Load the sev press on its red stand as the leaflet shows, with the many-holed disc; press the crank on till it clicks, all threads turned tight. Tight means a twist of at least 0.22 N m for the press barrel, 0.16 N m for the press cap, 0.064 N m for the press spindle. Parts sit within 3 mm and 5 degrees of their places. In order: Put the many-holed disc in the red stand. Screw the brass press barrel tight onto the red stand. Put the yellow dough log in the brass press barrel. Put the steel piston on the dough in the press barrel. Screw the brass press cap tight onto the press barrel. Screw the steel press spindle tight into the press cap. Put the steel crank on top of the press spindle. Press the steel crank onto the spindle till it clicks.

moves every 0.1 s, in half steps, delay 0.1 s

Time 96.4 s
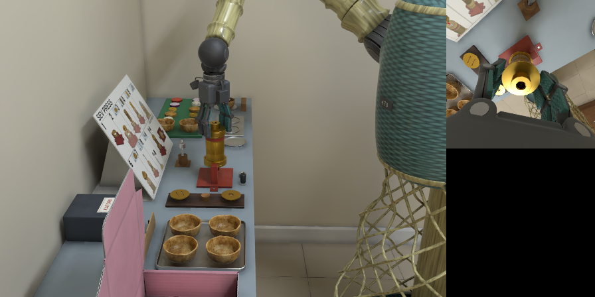C524 R493640609500600500585500553065e535509695

R503498500501612501500e512452451
R503498500501612501500
R504498502500614500500
R503498500501614499500e515446426
R503498500501616499500e514448418
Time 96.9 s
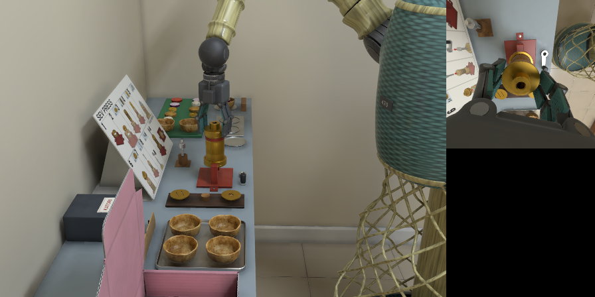C524 R493640610500600499589500454065e538496681

R503498500501618499500
R503498500500618500500e519454409
R503498500500618500500
R503498500501618499500e522464406
R501498499501616499500
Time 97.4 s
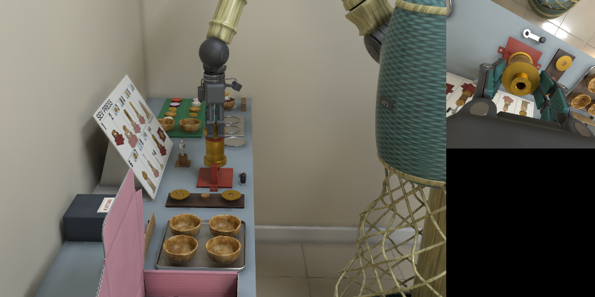C524 R493641610500600499498499400065e542483657

R501498499501618499500e520474407
R501496499503618500500
R501496499503616500500e520484410
R501496499501616499500
R501496499500616500500
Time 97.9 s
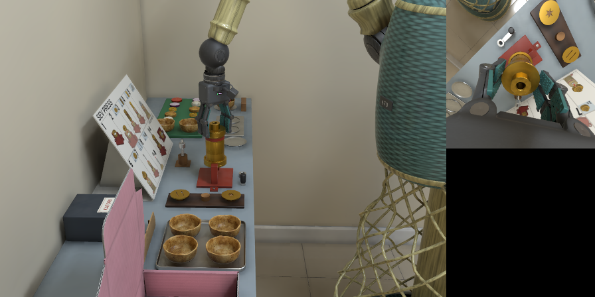C524 R493641610500600499410500456065e546478634

R501496499501616499500
R501496499501618499500e518500420
R501496499500618500500
R501496499500616500500
R501496499500616500500
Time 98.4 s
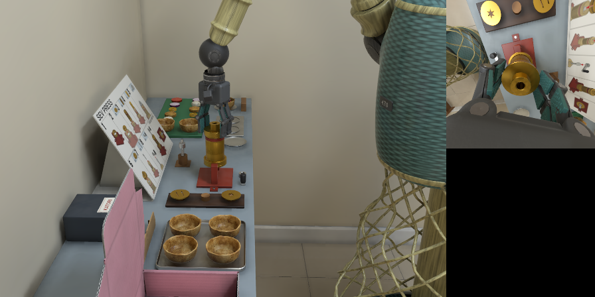C524 R493641610500600500420500560065e550477613

R501496499500616500500e520514416
R501496499500618500500
R501496499500592500500
R501496499500544500500e508508468
hold
